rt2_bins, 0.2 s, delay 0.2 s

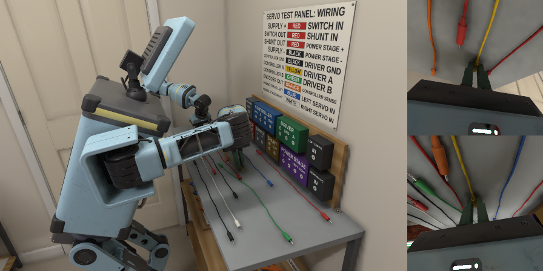R 487 -1 17, 4 -43 -90, 100 10 0, 10. L 412 444 17, -8 41 -91, -98 -22 -1, 11. Base. Camera 135 -879 594, 20 89 -41, 96 -26 -7

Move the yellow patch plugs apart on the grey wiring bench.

0 107 135 137 128 128 126 254 114 136 136 128 128 123 254 128 128 128
